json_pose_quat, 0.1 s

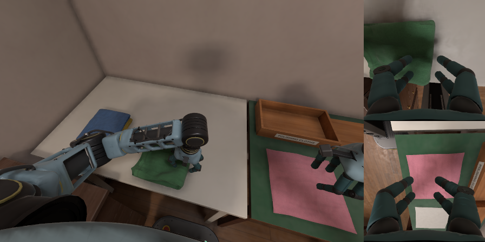R 345 -327 190, 0 0 -100, 100 -2 0, 40, tips 19 -28 131, 19 28 131, -19 28 131, -19 -28 131. L 340 62 68, 0 11 -99, -2 -99 -11, 47, tips 19 32 131, 19 -31 131, -19 -31 131, -19 31 131. Base. Head 14 52. Camera 126 17 594, 60 15 -78, 25 -97 0
{"right": {"position": [0.345, -0.327, 0.190], "rotation": [0.000, 0.715, 0.699, 0.003], "gripper": 0.040, "thumb": [0.019, -0.028, 0.131], "index": [0.019, 0.028, 0.131], "middle": [-0.019, 0.028, 0.131], "ring": [-0.019, -0.028, 0.131]}, "left": {"position": [0.340, 0.062, 0.068], "rotation": [0.053, -0.999, 0.012, 0.002], "gripper": 0.047, "thumb": [0.019, 0.032, 0.131], "index": [0.019, -0.031, 0.131], "middle": [-0.019, -0.031, 0.131], "ring": [-0.019, 0.031, 0.131]}, "base": [0.000, 0.000, 0.000], "head": [0.249, 0.899]}

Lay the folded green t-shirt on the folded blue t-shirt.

{"right": {"thumb": [0.019, -0.029, 0.131], "index": [0.019, 0.028, 0.132]}, "left": {"position": [0.340, 0.062, 0.064], "rotation": [0.054, -0.998, 0.012, 0.003], "index": [0.019, -0.032, 0.131], "middle": [-0.019, -0.032, 0.131], "ring": [-0.019, 0.032, 0.131]}}
